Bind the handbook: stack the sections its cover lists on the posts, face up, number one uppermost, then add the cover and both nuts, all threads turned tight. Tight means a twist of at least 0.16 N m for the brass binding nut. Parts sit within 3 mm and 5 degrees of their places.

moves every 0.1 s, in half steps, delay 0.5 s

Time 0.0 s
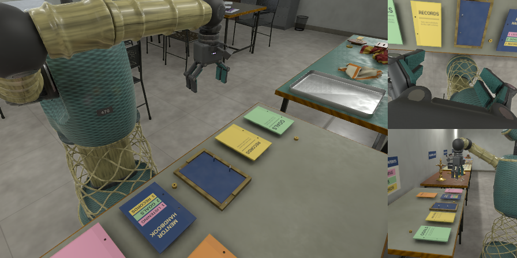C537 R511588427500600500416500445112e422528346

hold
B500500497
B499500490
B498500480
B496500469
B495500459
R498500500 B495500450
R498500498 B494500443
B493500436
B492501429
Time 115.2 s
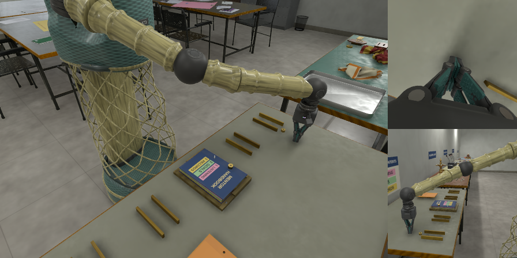C537 R614658442500600501414500551000e498573432

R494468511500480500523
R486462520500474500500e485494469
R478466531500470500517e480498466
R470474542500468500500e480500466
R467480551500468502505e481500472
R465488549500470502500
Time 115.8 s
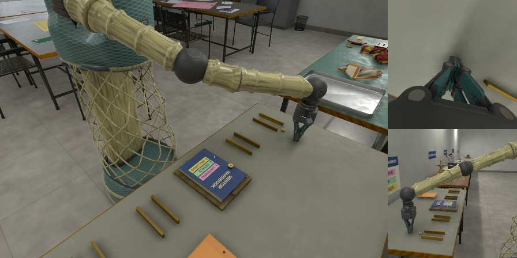C537 R614657443500600501413500548000e498573431

R472492542502468500500
R484496524502444500500e503456480
R495498507500414502500e513434486
R500496498498398502500
R500500500500394502500
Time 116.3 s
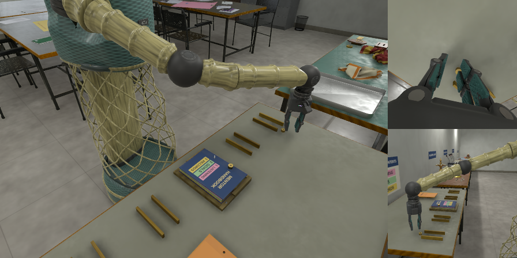C537 R608649452501600500403500523035e493572422

R502498498500394500500
R500498498500394500500
R498500502500394500500e500496498
R500500502500394500500
R502500500498422500500
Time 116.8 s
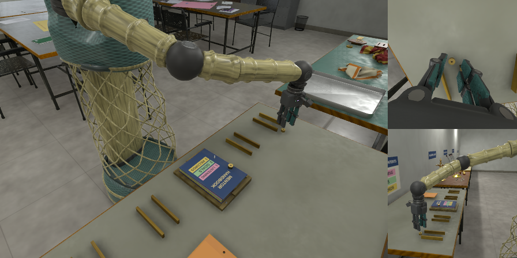C537 R604648457500600500407500462034e493563418

R502498500498464500500
R500498500
hold
hold
hold
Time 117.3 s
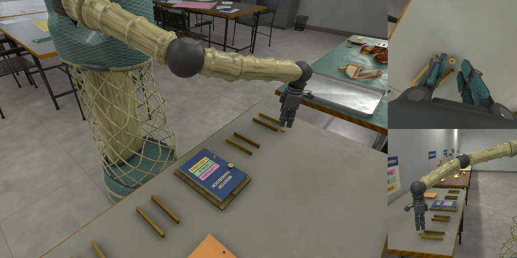C537 R604648457501600501481501402034e494561418

R502520502502500500500
R501538504
R501544504
R500538500
R500526500
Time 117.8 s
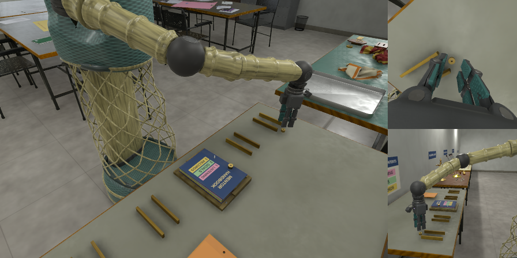C537 R604648457501600500496500400034e494560418

R500516500
hold
hold
R500500500500500502466
hold
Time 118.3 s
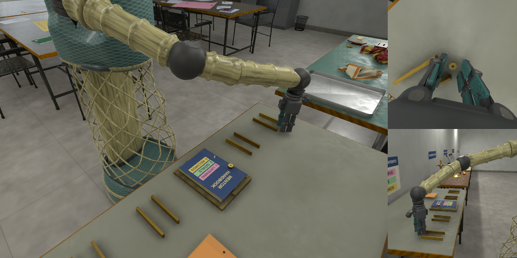C537 R604657458500600501497501400034e495565421

R500500502500500500500
hold
hold
hold
R500488500
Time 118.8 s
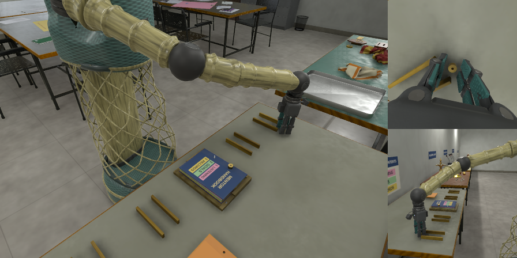C537 R604658458500600501496501400034e495565422

R498474500
R496456497
R491446494e488478474
R471444481
R445454466
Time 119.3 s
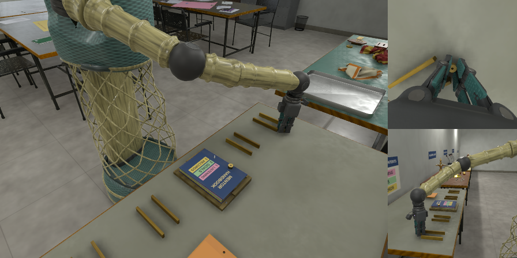C537 R604658458500600501496501400014e495565422

R427464453502498500500
R416474449502496502500
R412486448
R410492446e420494423
R407498441e415498426
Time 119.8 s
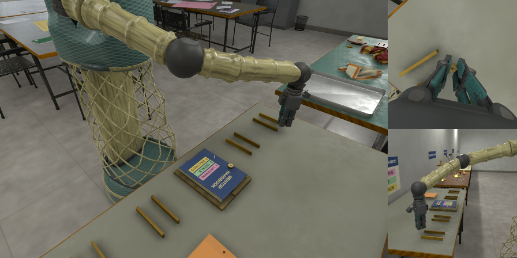C537 R602647456500600501497501400014e492560415

R405502439502498502500e413494430
R407502441e414492436
R408502443e413494442
R408502443500498502500e410492446
R409502441e409490450
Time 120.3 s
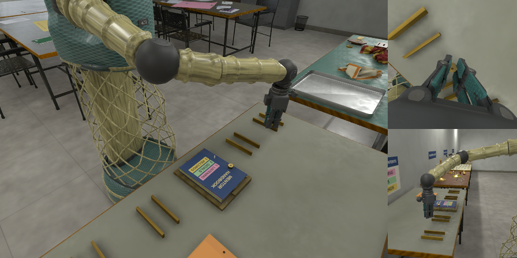C537 R578640441501600501498501400014e469555389

R409502441e407488453
R410500444e410490460
R412502446500498502500e409490464
R417504451e416494471
R432506458
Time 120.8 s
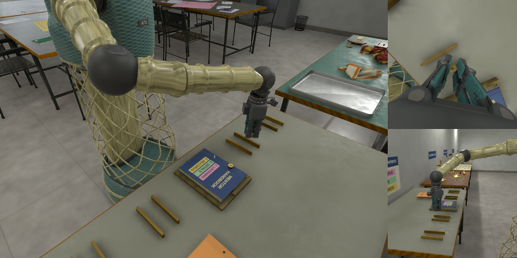C537 R556641427501600501500501400014e450553376

R445510466
R463510479502498500500
R480504488
R491500494
R498500500
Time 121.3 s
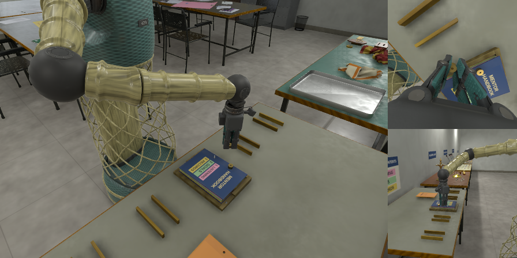C537 R532641412500600501501501400014e426551365

hold
hold
R496504501498500502500
R490510500
R486514502
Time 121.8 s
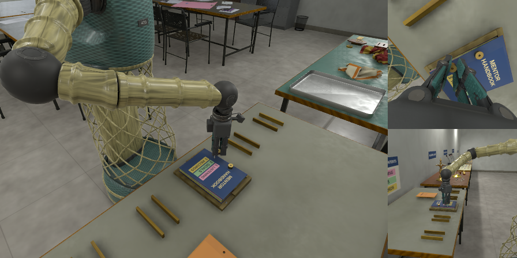C537 R523643406500600502502502400014e416550362

R487516504
R491514503
R496512501
R500510500
R500510500498508500500
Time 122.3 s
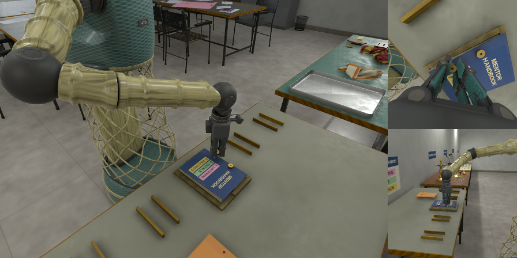C537 R521644406499600501502501400014e416550362

R500506500498542500500e496514501
R500504500500580500500
R500504500498600500500e493520503
R500504500498602502500
R500504500500604500500e495520503
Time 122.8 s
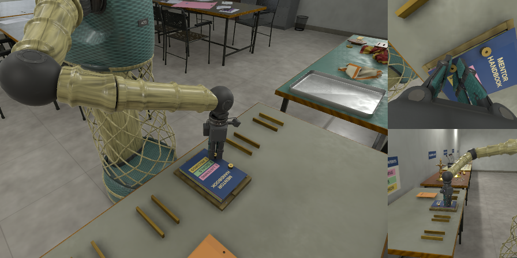C537 R520648406499600501501501400014e415551362

R500504500500606500500
R500504500498608502500e495520503
R500504500498610502500
R500504500498610500500e495524505
R500504500500608500500
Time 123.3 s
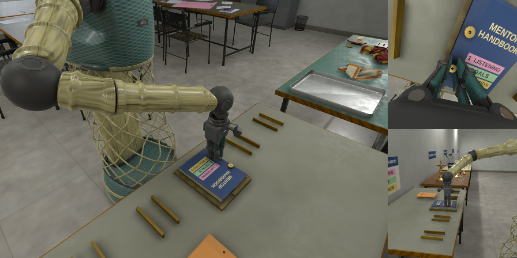C537 R520648406499600500432500427014e414555363

R500504500500608500500e493522505
R500504500498610502500
R500504500498608502500e495522505
R500504500500608500500
R500504500500610500500e493522505
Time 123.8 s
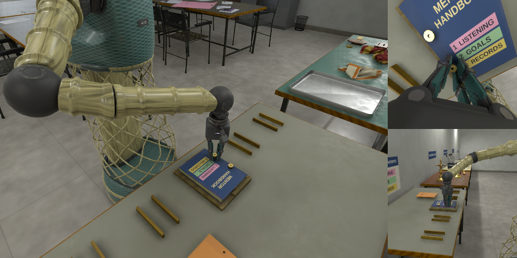C537 R520648406499600500402499518014e412559364

R500504500498610502500
R500504500498608500500e493524507
R500504500498608500500
R500504500500608502500e493526507
R500504500500608502500
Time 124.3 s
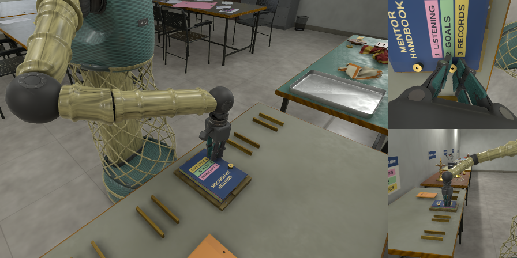C537 R520648406499600501471499596014e410565365

R500506500498610502500e495524507
R500506500498610502500
R500506500498608502500e494526509
R500506500498608502500
R500506500500608502500e494528509
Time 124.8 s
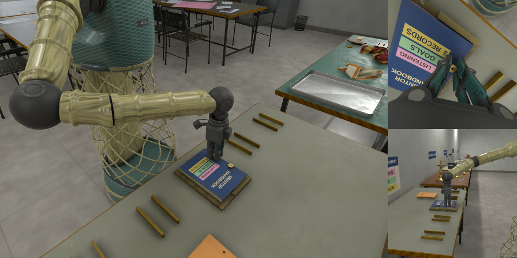C537 R520648406499600501564499577014e408571366

R500506500500608502500
R500506500500608502500e496530511
R500506500500590502500
R500506500500556502500
R500506500500532502500
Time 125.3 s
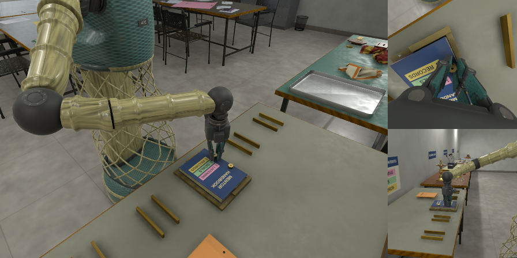C537 R520648406500600501600500497014e407576368

R500506500500522502500
R500506500500522502500
R500506500500522502500
R500506500500520502500
R500506500500520502500e499512506
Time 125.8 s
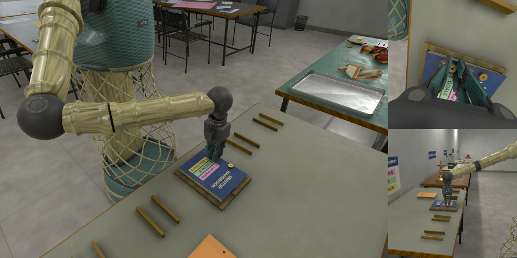C537 R519648406500600501570500429014e405581370

R500506500500522502500
R502504502500522502500e497536518
R502504502500520502500e491576537
R500506502500514500500e491572537
R500506502500508500500
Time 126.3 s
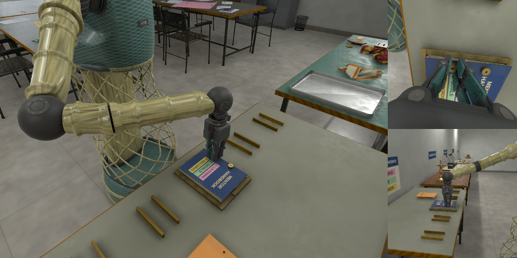C537 R519648406500600501557500418014e405582370

hold
hold
R500506500500456500510e501492496
R500506500500410500509
R500504500502394500500e505470485
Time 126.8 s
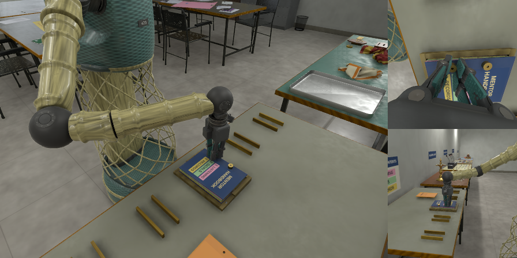C537 R519648406500600500543500410014e404594376

R500498500502394500500
R500498502500392500500e505470485
R500498502500392500500
R502498502502392500500e504474489
R502496498502394500500
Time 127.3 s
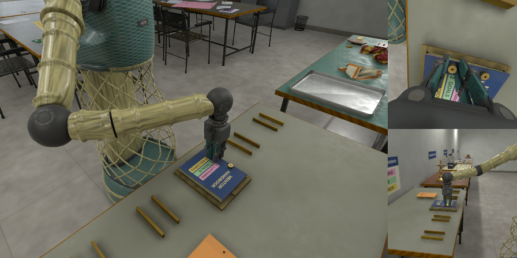C537 R519649406499600500582501442023e404590374

R500500500502394500500e504476489
R500500500502394498500
R500498500502394498500e504476490
R500496500500392500500
R500500502500392500500e507480493
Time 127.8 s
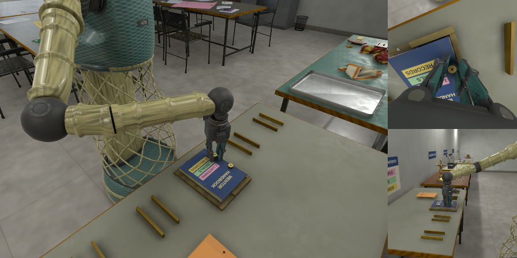C537 R520648406499600501596501528023e405584371

R500500502502392500500
R500500500502394500500e505478493
R502498500500394500500
R500498502500394500500e505480493
R500498502502392500500
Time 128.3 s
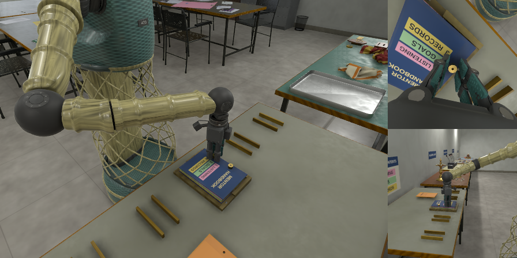C537 R519648406499600500529500596023e407577368

R500500500502392500500e505482495
R500498498502394500500
R500500500502394500500e505482495
R502498500500392498500
R500498502500392500500e503480494
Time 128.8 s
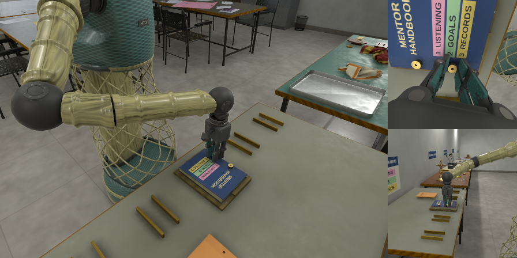C537 R520648406499600500435499576023e409571366

R500498500500394500500
R502500502502394500500e507484497
R502500500502394500500
R500498500500394500500e505484497
R500498500500394500500
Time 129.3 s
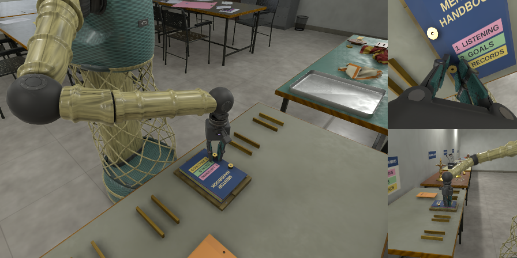C537 R520648406499600500401499487023e410565365

R500500502500396500500e505484497
R502498500500442500477
R500498502500524500500
R500500502500582500500e497516504
R500500500500602500500
